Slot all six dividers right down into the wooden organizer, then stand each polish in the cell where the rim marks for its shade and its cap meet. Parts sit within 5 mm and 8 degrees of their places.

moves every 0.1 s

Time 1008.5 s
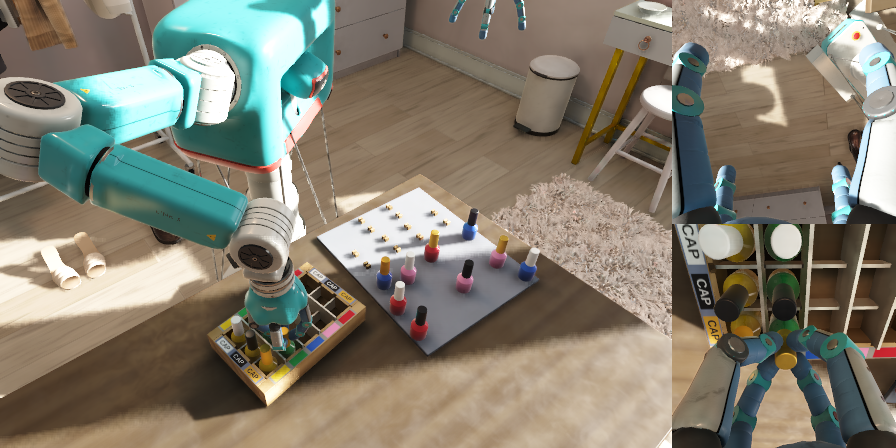C543 R479653359500600503600500500010t500489624i512500623m500513624r488500622e415572374 L583597519500600500467500406126t500573623i573500623m500427623r427500623e557556586

R499505500i482501489m502481490r514501492
Ri482501489m502481490r514501492
Ri482501489m502481490r514501492
Ri482501489m502481490r514501492
Ri482501489m502481490r514501492
Rt500506497i491501495m501490495r507501496
Rt500499500i499500500m500499500r501500500
Rt500498500i501500500m500501500r499500500
Rt500497500i503500500m500503500r497500500
Rt500497499i503500499m500504499r496500499
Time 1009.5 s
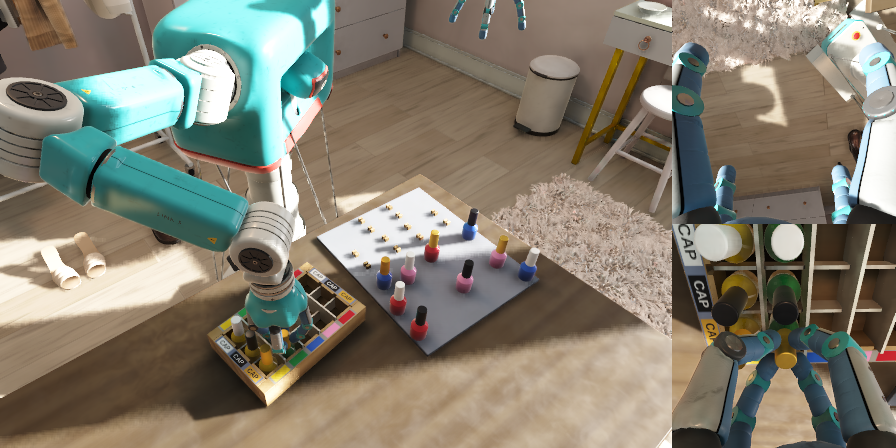C543 R479654359500600503600500500014t500487624i514500624m500515624r486500623e415572374 L583597519500600500467500406126t500573623i573500623m500427623r427500623e557556586

Rt500492499i508500499m500508499r492500499
Ri506500500m500506500r493500501
Rm500504500r496500501
Rm500501500
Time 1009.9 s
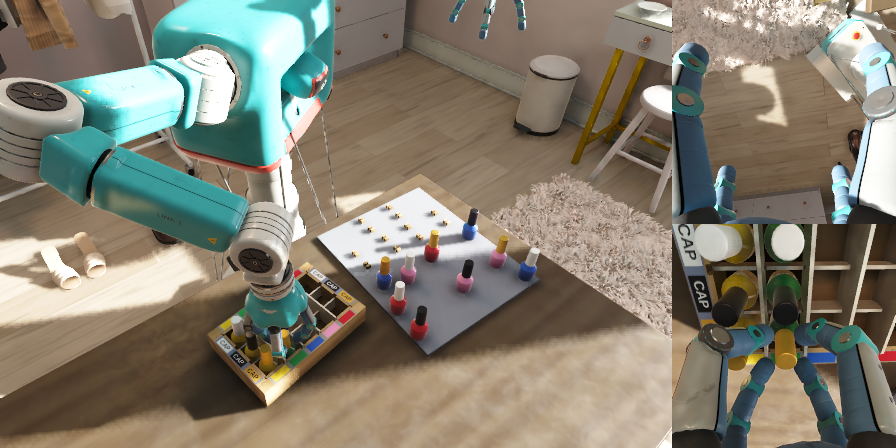C543 R479654359500600503600500500028t500479623i520500623m500521624r479500623e415572374 L583597519500600500467500406126t500573623i573500623m500427623r427500623e557556586

hold
R500495500
R500489500
R504480502e496502501
R512472506500500499500
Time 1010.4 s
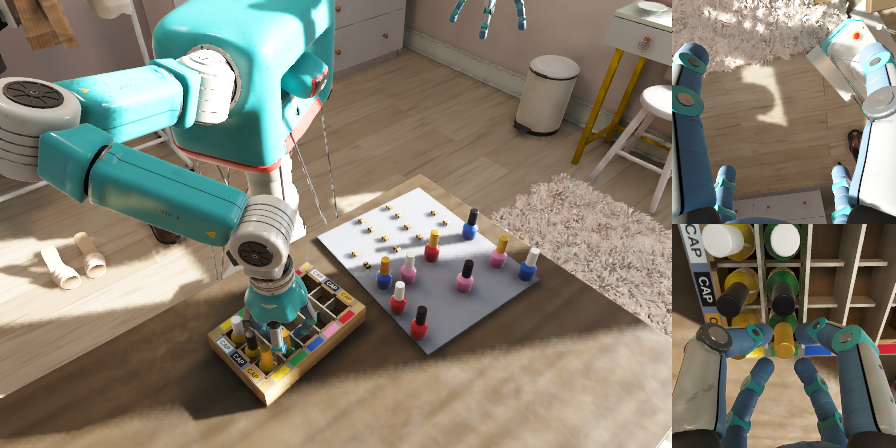C543 R480650359500600503600500500028t500479623i521500623m500521623r480500623e414572374 L583598519500600500467501406126t500573623i573500623m500427623r427500623e557557586

R527472512499500498500
R544480519499500498500
R555489524499500498500
R559495526499500498500
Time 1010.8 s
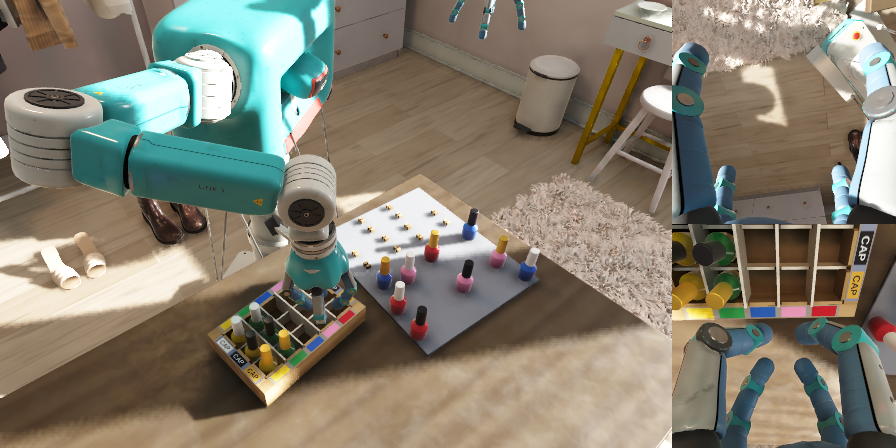C543 R497642366503600501600497500028t500479623i521500623m500521623r480500623e426573370 L583597519500600500467501406126t500573623i573500623m500427623r427500623e557557586

R559498525498500497500
R559498526498500497500
R558499526499500497500e557502501
R559499526499500497500e557501506
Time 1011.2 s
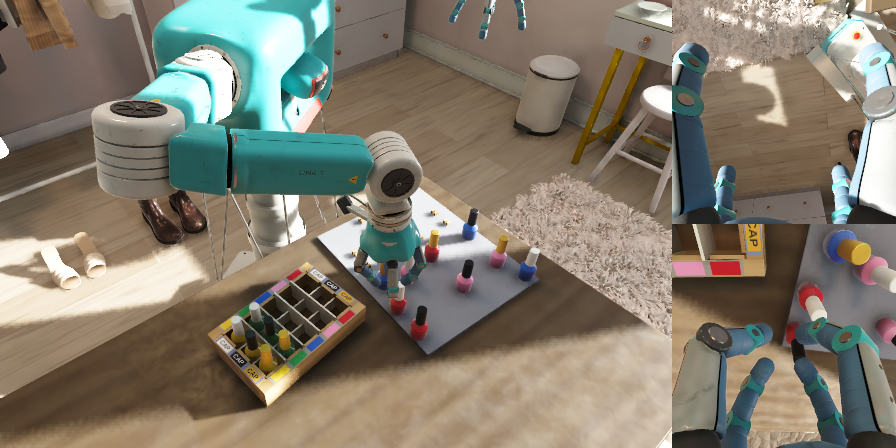C543 R524642376507600499600493500028t500479623i521500623m500521623r480500623e451574368 L583597519500600500467501406126t500573623i573500623m500427623r427500623e557557586

R558498525499500497500e556503510
R558498525499500497500e554505514
R558499525499500497500e554506519
R558499526499500497500e553507524
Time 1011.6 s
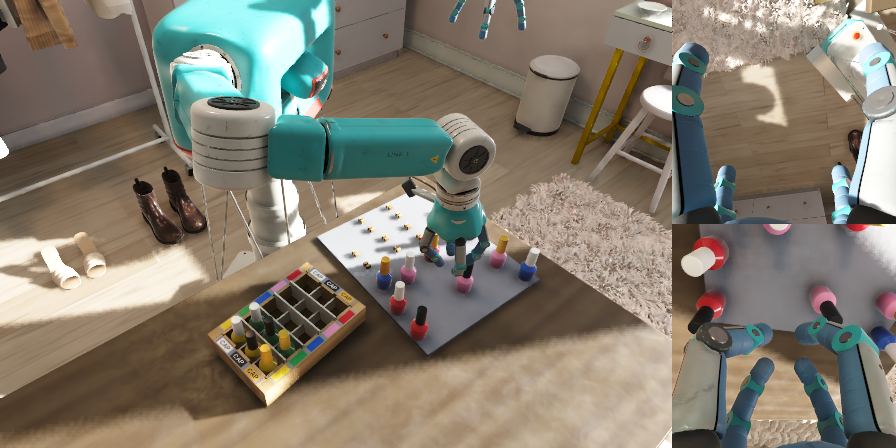C543 R550642386510599498599490500028t500479623i521500623m500521623r480500623e475576373 L583598519500600500467501406126t500573623i573500623m500427623r427500623e557556586

R558499526498500496500e551508528
R557499525e550509534
R555501524499499497500
R549506522499499497500
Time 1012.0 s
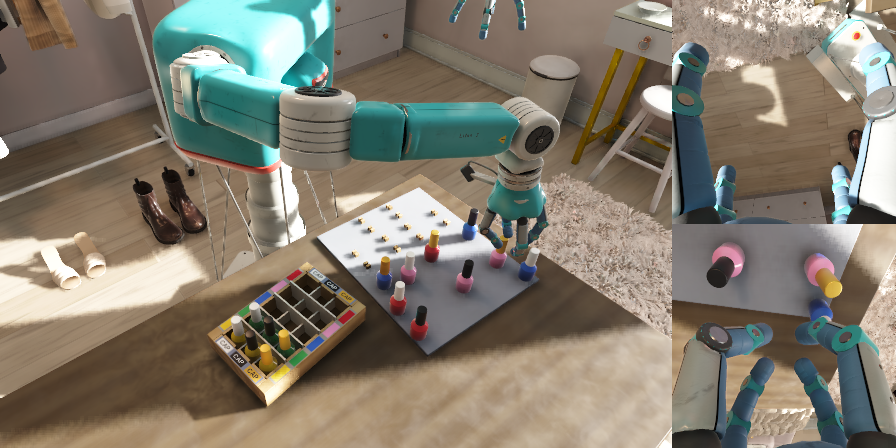C543 R576643396514599496599486501028t500479623i521500623m500521623r480500623e498580388 L583598519500600500467501406126t500573623i573500623m500427623r427500623e557557586

R536510516499500497500
R519512508
R506509502
R501504500
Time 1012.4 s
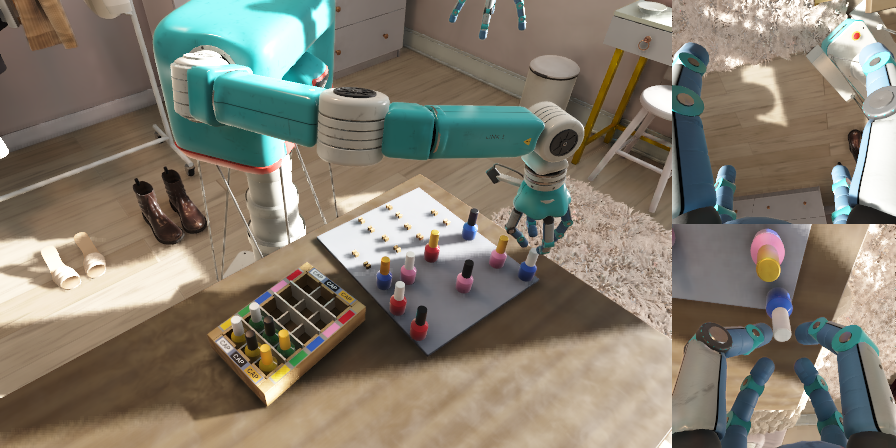C543 R587648401516599495599484501028t500479623i521500623m500521623r480500623e507586397 L583597519500600500467501406126t500573623i573500623m500427623r427500623e557557586

hold
hold
hold
R499503500
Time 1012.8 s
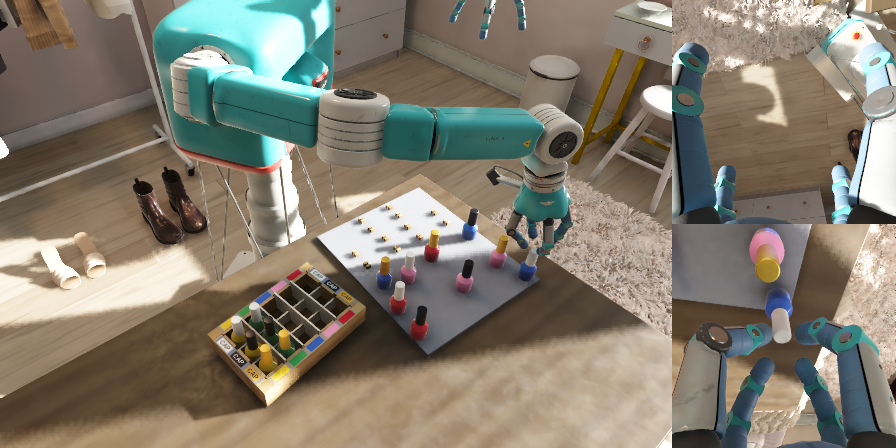C543 R587648401516599495599484501028t500479623i521500623m500521623r480500623e507586397 L583597519500600500467500406126t500573623i573500623m500427623r427500623e557557586

R500508500
R500512500
R500512500
R499510500
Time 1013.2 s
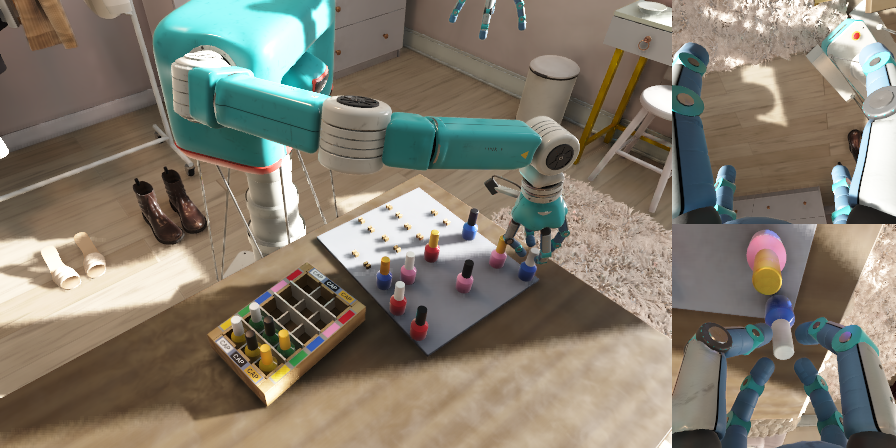C543 R587654400516599495599484501028t500479623i521500623m500521623r480500623e508589397 L583598519500600500467500406126t500573623i573500623m500427623r427500623e557557586

R499507500
R499503501
hold
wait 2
Rt500504500i495500500m500494500r505500500
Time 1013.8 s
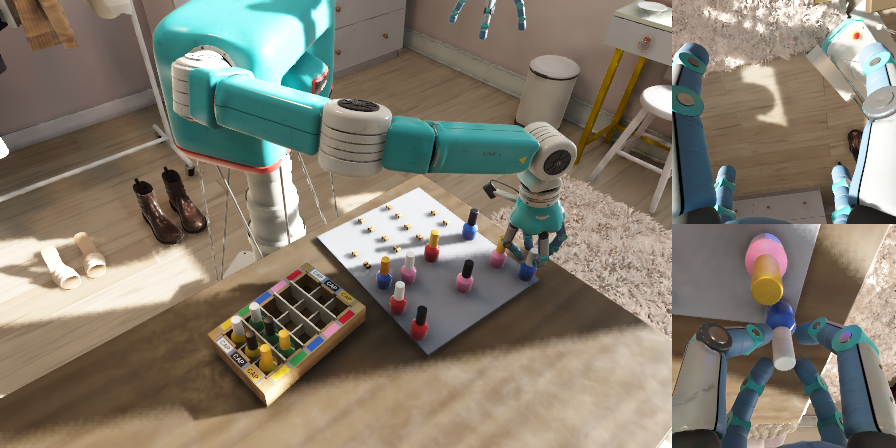C543 R587656401516599495599484501028t500479623i521500623m500521623r480500623e508590397 L583598519500600500467500406126t500573623i573500623m500427623r427500623e557557586

hold
Rt500504500i494500500
Rt500504500i494500499m500494499r505500500
Rt500504500i494500499m500494499r505500500
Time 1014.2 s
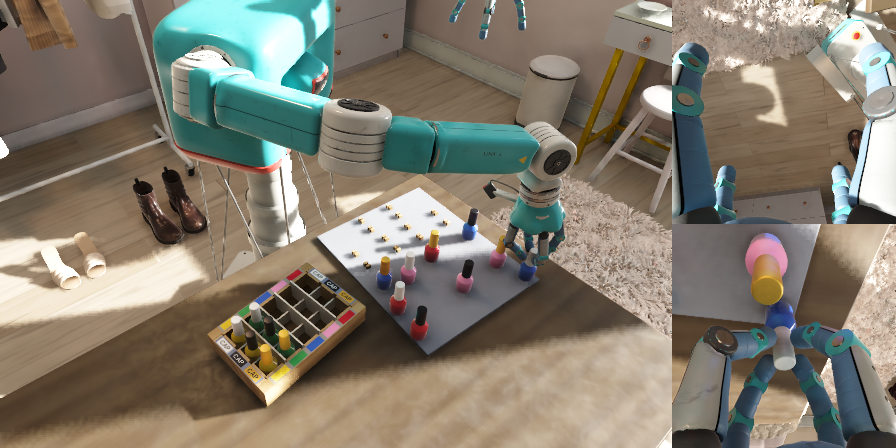C543 R587656401516599495599484501018t500484623i515500623m500515623r484500623e508590397 L583598519500600500467500406126t500573623i573500623m500427623r427500623e557557586

Rt500504500i494500500r505500500
Rt500504500i497500500m500499500r501500500
Rt500502499i496500498m500495498r505500498
Rt500508495i487500492m500486492r514500492
